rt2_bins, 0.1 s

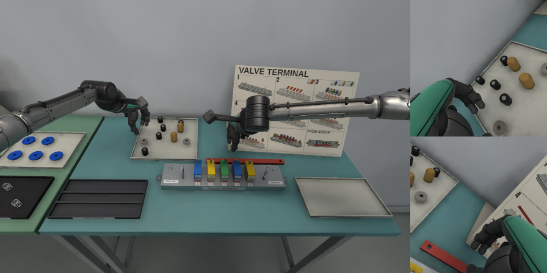R 561 49 94, -1 0 -100, 100 -1 -1, 23, tips 15 28 125, 23 65 125, 6 66 126, -10 41 66, -22 39 60. L 647 363 83, 0 0 -100, -96 26 0, 38, tips 15 -21 124, 24 -73 125, 7 -73 125, -10 -40 66, -21 -39 59. Base. Camera 121 160 535, 73 -3 -68, -1 -100 4

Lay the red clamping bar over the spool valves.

0 130 118 123 128 128 128 193 128 128 128 128 128 128 128 128 128 128 128 128 128 128 128 128 128 128 128 128 128 155 128 128 128 128 128 128 128 128 128 128 128 128 128 128 128 128 128 128
